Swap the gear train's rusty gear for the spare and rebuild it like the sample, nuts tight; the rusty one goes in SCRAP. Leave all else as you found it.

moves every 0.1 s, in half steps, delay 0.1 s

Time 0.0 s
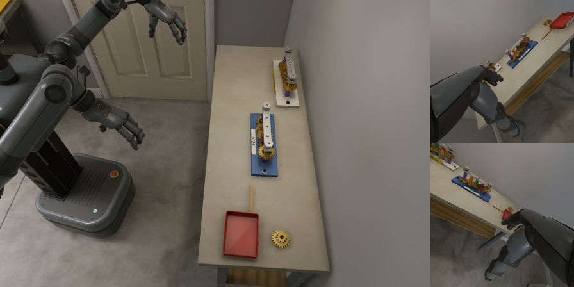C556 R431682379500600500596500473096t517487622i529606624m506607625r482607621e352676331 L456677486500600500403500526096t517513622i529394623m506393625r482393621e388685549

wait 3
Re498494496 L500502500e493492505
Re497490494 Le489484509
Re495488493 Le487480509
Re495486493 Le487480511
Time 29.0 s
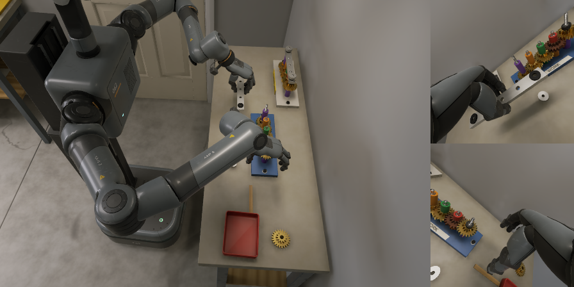C556 R540707374499600499600501502084t516496624i528597625m506597624r483597621e450658311 L526719461501600500400500505020t516473623i525436625m506436624r486436621e462671543

R526508593498512498500 L493564580
R518538570500510500500 L495570560
R512566545500506498500 L497572538
R506570519 L501562516e494522501
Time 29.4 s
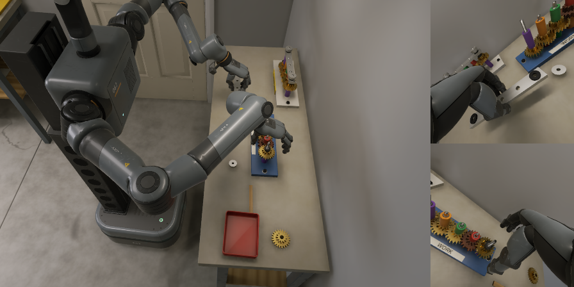C556 R546715392500600498600500493084t516496624i528597625m506597624r483597621e466663324 L524736477500600500400500506020t516473623i525436625m506436624r486436621e447667550

R502556502 L500546502e502524498
R498530498500500500500 L498522498e502516498
Le500504500
hold
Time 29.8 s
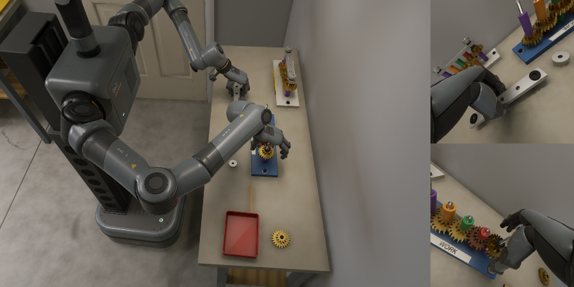C556 R546723393500600498600500493084t516496624i528597625m506597624r483597621e467666325 L524742478500600501400500506020t516473623i525436625m506436624r486436621e448670550

R500498500 L500498500
R500502498t501503500i500499500m500497500r500499500
R500512498t501508500i499493500m500491500r501493500
R498522500502500500500t500512500i499489500m500488500r501489500
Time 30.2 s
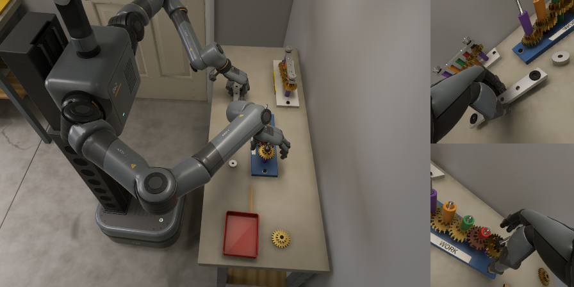C556 R546724393500600498600500493079t517499624i528595625m506594624r483595621e467666325 L524742478500600501400500506020t516473623i525436625m506436624r486436621e448670550

R498526502t500512500i499490499m500488500r501489500
R500524502t500512500i499490499m500488500r501489499 Lt504471489
R500514500t500511500i499489500m500488500r501489499
Rt500498500i499488500m500499500r501488500
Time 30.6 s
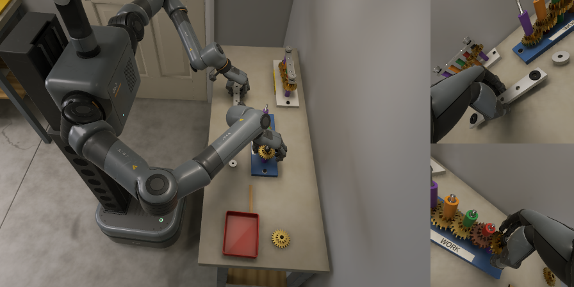C556 R546728393500600499600500493055t517510624i527582624m506582625r484581621e467668325 L524742478500600501400500506020t517473623i525436625m506436624r486436621e448670550

Rt500504500i500498500m500499500r500496500
Rt501518498i500493499m500496499
Rt502531495i499487498m500492498
Rt503534493i499483498m500490498
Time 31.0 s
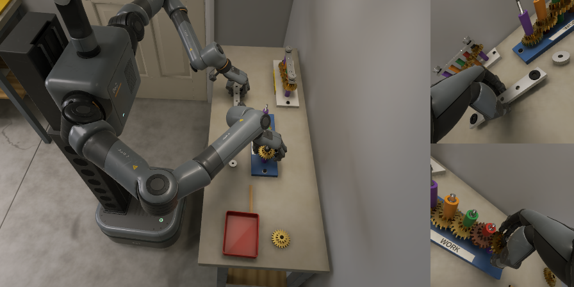C556 R546728393500600499600500493052t517513624i527581625m506582625r485577621e467668325 L524742478500600501400500506020t517473623i525436625m506436624r486436621e448670550

Rt502532493i498480497m500486498r500499500
Rm500485497r500497500
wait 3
R500498498
R500496500
R500486500
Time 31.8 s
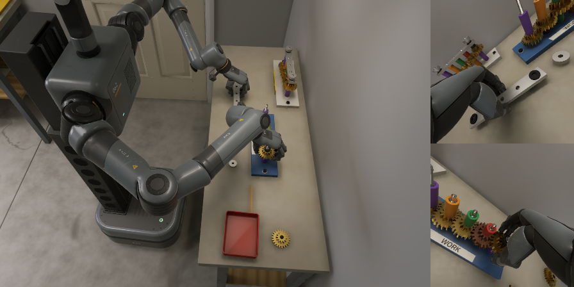C556 R546728393500600499600500493051t517514624i527580625m506582625r485574621e467668325 L524742478500600500400500506020t517473623i525436625m506436624r486436621e448670550

R498472498
R498454498
R498442498
R498432498
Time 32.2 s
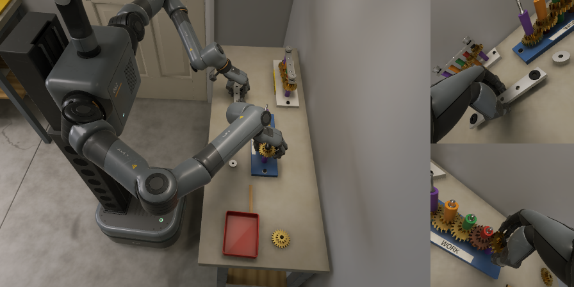C556 R546722393500600499600500493051t516514624i527580625m506582625r485574621e467665325 L524742478500600500400500506020t517473623i525436625m506436624r486436621e448670550

R496430500
R478434498
R454446496
R426480494
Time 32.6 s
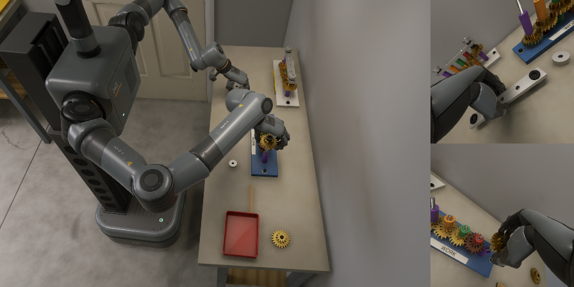C556 R543708393500600499600500493049t516514624i526578625m506582625r485574621e464659322 L525742478500600501400500506020t517473623i525436625m506436624r486436621e448670550

R409522490t504532492i499483497
R416560493
R434582494
R446594495
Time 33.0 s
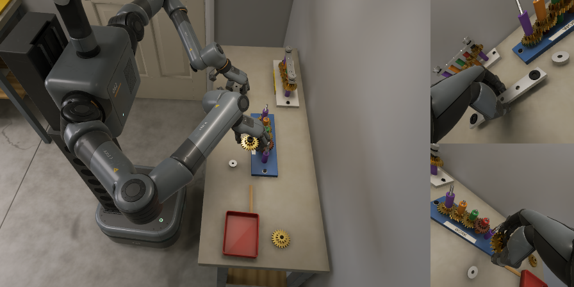C556 R525715391501600499600499493049t516514624i526578625m506582625r485574621e456661315 L524742477500600500400500506020t517473623i525436625m506436624r486436621e448670550

R454596496
R468592497
R480582498500500502500
R492558499
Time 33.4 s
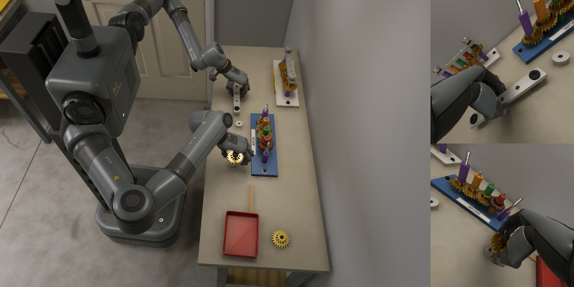C556 R517735391500600499600500493049t516514624i526578625m506582625r485574621e455669314 L524742478500600501400500506020t517473623i525436625m506436624r486436621e448670550

R498534500
R500514500
hold
hold
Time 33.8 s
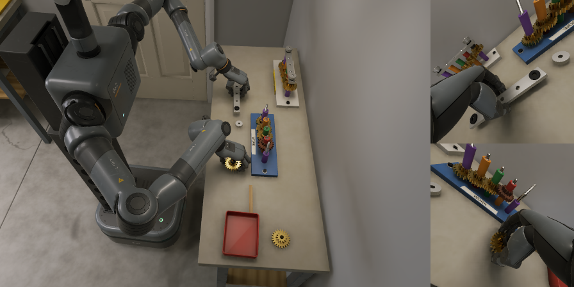C556 R517742391500600499600500493049t516514624i526578625m506582625r485574621e455671314 L524742478500600501400500506020t517473623i525436625m506436624r486436621e448670550

hold
R500504500t503524495i499487498m500489498
R500502500t501508499i500496499m500496499
Rt500499500i500501500m500501500r500501500
R500500500t500499500i500501500r500502500
R498498500t500499500i500502500m500502500r500503500
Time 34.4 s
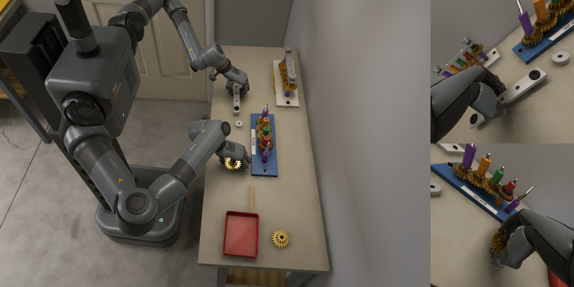C556 R517742391500600499600500493053t516512623i527580625m506583625r485575621e455671314 L524742478500600501400500506020t517473623i525436625m506436624r486436621e448670550

R498496500t500499500i500502500m500502500r500503500
R500496500t500494500i501506500m500506500r499507500
R500492500t500491500i501508500m500508500r499511500
R500474500t501494500i501506500m500506500r499510500 Lt503472490i499517494m500507498
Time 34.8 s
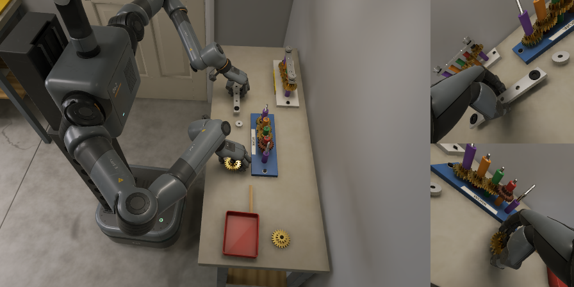C556 R517741391500600499600500493064t516507624i527586625m506589625r484582621e455670314 L524742478500600501400500506020t517473623i525436625m506436624r486436621e448670550

R500452500t501498500i500502500m500501500
R504430502m500497500
R508416505t500501500
R517410508
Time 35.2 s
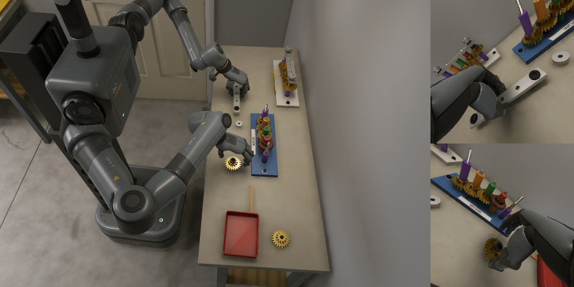C556 R517729391500600499600500493067t517505624i527588625m506589625r484588621e455666314 L524742478500600501400500506020t517473623i525436625m506436625r486436621e448670550

R529408513
R544418520
R560434527
R575458535
